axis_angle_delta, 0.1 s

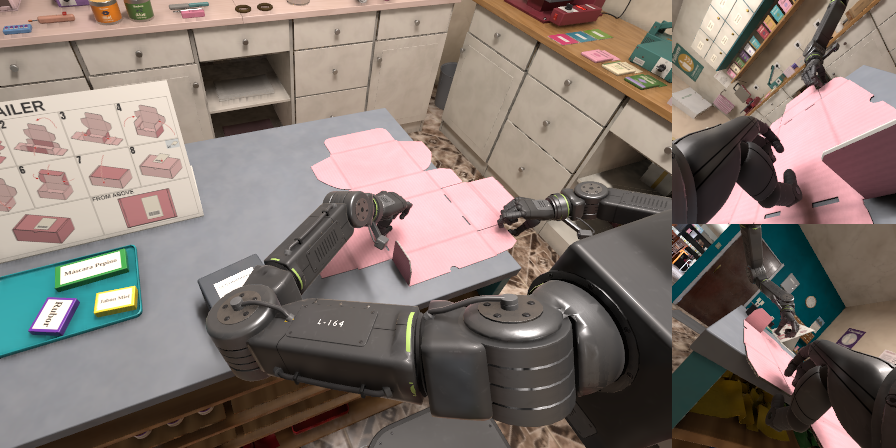R 404 -193 1, 17 57 -80, 24 77 60, 15, tips 14 20 91, 14 59 91, 5 36 63, -8 33 56, -18 33 50. L 476 70 44, 10 -32 -94, -31 89 -33, 14, tips 14 -20 91, 14 -58 92, 5 -36 63, -8 -33 55, -18 -32 50. Base. Camera 3 441 685, 60 -28 -75, -37 -93 5

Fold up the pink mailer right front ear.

right position: 0.0 -0.1 -0.6; rotation: 0.91 -0.38 -0.18 1.3; thumb: 0.0 0.0 0.0; index: -0.1 0.0 0.1; middle: 0.0 0.0 0.0; ring: 0.0 0.1 0.0; little: 0.0 0.0 0.0
left position: -0.1 -0.7 -3.1; rotation: -0.53 -0.85 0.00 0.6; gripper: 1.4; thumb: 0.0 0.0 0.0; index: 0.0 0.0 0.0; middle: 0.0 0.0 0.0; ring: 0.0 0.0 0.0; little: 0.1 0.0 0.1
base: 0.0 0.0 0.0
